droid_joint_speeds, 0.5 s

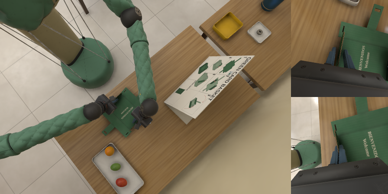R joints 46 61 -75 116 -105 48 -28, 627 -215 804, 13 52 -84, 97 -24 0, 1. L joints 50 0 -59 66 -115 76 -54, 807 -274 805, -12 -50 -86, -97 24 -1, 24. Torso joints 757. Camera 847 -243 1759, -7 14 -99, 87 50 0

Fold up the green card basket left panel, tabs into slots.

[0.00, 0.00, 0.00, 0.00, 0.00, 0.00, 0.00, 1.00, 0.01, 0.23, 0.02, 0.42, -0.01, 0.22, 0.21, 0.86, 0.001]
